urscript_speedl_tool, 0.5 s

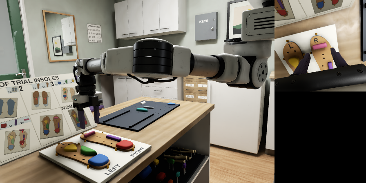R -204 250 730, -1 100 -1, 60 1 80, 62. Base. Camera 327, -1 18 98, 100 5 0

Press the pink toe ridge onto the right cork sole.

speedl(in_tool([-0.097, -0.003, -0.121, 0.00, 0.00, 0.00]), a=5)
rq_move(70)
set_base([0.000, 0.000, 0.000])
